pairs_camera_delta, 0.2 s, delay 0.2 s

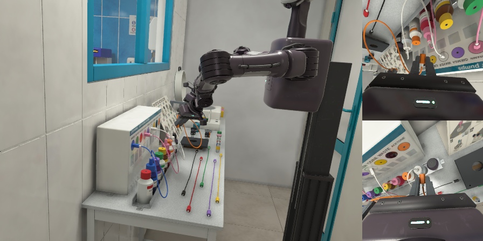R 15 -30 1511, -50 84 22, 46 4 89, 14. L -12 14 1337, -54 54 64, -79 -6 -61, 14. Base. Camera 555, 8 -97 -22

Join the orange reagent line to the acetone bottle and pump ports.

R: position x=-61 y=+14 z=-5 rotation rx=-0.6 ry=-15.6 rz=-0.9 grip=-14 | L: position x=-30 y=+11 z=+77 rotation rx=+15.5 ry=-7.2 rz=+3.8 grip=-14 | base forward=+0 left=+0 turn_left=+0.0
